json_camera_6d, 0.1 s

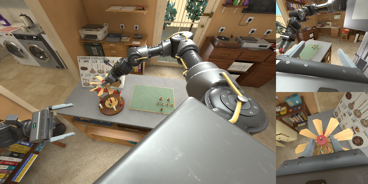R -227 -73 679, -72 33 60, 19 -75 64, 52. L -281 113 412, 95 -19 25, 28 89 -37, 110. Base. Head -39 50. Camera 756, 0 -64 -76
{"right": {"position": [-0.227, -0.073, 0.679], "rotation": [-0.663, -0.575, -0.478, 0.188, -0.747, 0.637], "gripper": 0.052}, "left": {"position": [-0.281, 0.113, 0.412], "rotation": [0.152, -0.422, -0.894, 0.276, 0.886, -0.372], "gripper": 0.110}, "base": [0.000, 0.000, 0.000], "head": [-0.689, 0.870]}

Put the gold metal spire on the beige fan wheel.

{"right": {"position": [-0.223, -0.074, 0.676], "rotation": [-0.664, -0.575, -0.478, 0.188, -0.748, 0.637], "gripper": 0.052}, "left": {"position": [-0.281, 0.113, 0.412], "rotation": [0.152, -0.422, -0.894, 0.276, 0.886, -0.372], "gripper": 0.110}, "base": [0.000, 0.000, 0.000], "head": [-0.689, 0.870]}
